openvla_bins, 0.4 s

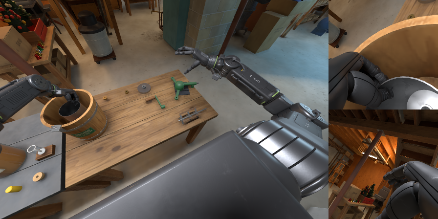R 83 -218 515, -80 15 58, -49 -73 -49, 81, tips 13 -10 103, 18 89 104, 3 90 105, -10 90 102, -24 88 86. L -502 -37 624, 4 73 69, 1 69 -73, 0, tips 13 -34 104, 18 -44 105, 4 -42 105, -9 -36 100, -23 -41 92. Base. Camera 694, 0 -56 -83

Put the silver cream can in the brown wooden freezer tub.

128 128 128 128 128 128 255 128 128 128 128 128 128 128 128 128 128 128 128 128 128 128 131 131 130 127 126 129 0 128 128 128 128 128 128 128 128 128 128 130 127 128 128 128 128 128 128
